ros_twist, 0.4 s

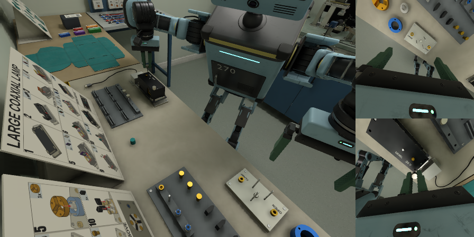R 353 -349 964, 0 0 -100, 55 -83 0, 13. L 617 274 1049, 0 0 -100, 0 -100 0, 110. Base. Camera 912 133 1349, -63 -34 -70, -52 85 6

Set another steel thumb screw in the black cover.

right_twist: {linear: {x: -0.001, y: -0.001, z: -0.003}, angular: {x: 0.01, y: 0.00, z: 0.24}}
right_gripper: {position: 0.000}
left_twist: {linear: {x: 0.000, y: 0.000, z: 0.000}, angular: {x: 0.00, y: 0.00, z: 0.00}}
left_gripper: {position: 0.110}
cmd_vel: {linear: {x: 0.000, y: 0.000}, angular: {z: 0.000}}
